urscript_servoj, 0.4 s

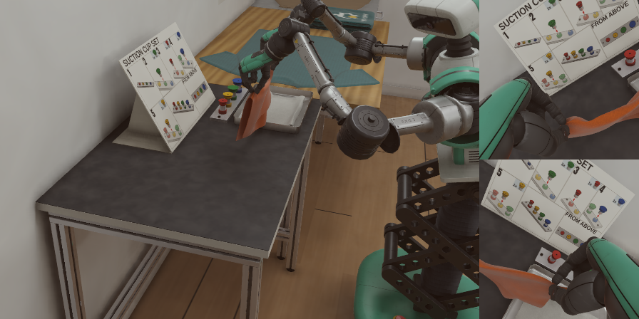R joints 92 22 -50 93 48 -99 54, 613 -45 206, 0 13 -99, 100 -2 0, 0, tips 15 39 123, 17 54 124, 6 45 63, -10 43 56, -22 42 51. L joints 98 45 -59 98 66 -87 48, 615 155 205, -1 -14 -99, -100 2 1, 0, tips 16 -39 122, 17 -54 123, 6 -45 63, -11 -43 56, -22 -42 51. Torso joints 150. Base. Camera 315 1503 772, 21 -84 -50, -96 -26 4
servoj([1.6067, 0.3927, -0.8716, 1.6270, 0.8414, -1.7311, 0.9506]) # right
rq_move(255) # right
set_thumb([0.015, 0.039, 0.123]) # right
set_index([0.017, 0.054, 0.124]) # right
set_middle([0.006, 0.045, 0.063]) # right
set_ring([-0.010, 0.043, 0.056]) # right
set_little([-0.022, 0.042, 0.051]) # right
servoj([1.7181, 0.7829, -1.0267, 1.7032, 1.1562, -1.5152, 0.8332]) # left
rq_move(255) # left
set_thumb([0.016, -0.039, 0.122]) # left
set_index([0.017, -0.054, 0.123]) # left
set_middle([0.006, -0.045, 0.063]) # left
set_ring([-0.011, -0.043, 0.056]) # left
set_little([-0.022, -0.042, 0.051]) # left
set_torso([0.150])
set_base([0.000, 0.000, 0.0000])

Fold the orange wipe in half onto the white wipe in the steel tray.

servoj([1.4792, 0.6673, -0.7239, 1.8753, 0.9624, -1.7695, 0.8917]) # right
rq_move(254) # right
set_thumb([0.016, 0.046, 0.121]) # right
set_index([0.018, 0.047, 0.122]) # right
servoj([1.7540, 0.6262, -1.0836, 1.8125, 1.0990, -1.6063, 1.0768]) # left
set_thumb([0.016, -0.044, 0.121]) # left
set_index([0.017, -0.049, 0.121]) # left
set_little([-0.022, -0.042, 0.050]) # left
